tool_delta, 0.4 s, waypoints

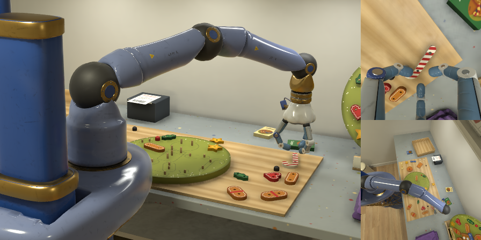R 350 602 1620, 0 100 -1, 99 0 -16, 35, tips 0 -26 132, 22 13 132, -22 13 132. Base. Camera 650, 0 30 95, 100 -2 0

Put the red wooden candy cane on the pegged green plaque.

R503503539500501501501t500500500i500500500m500500500 B500500500
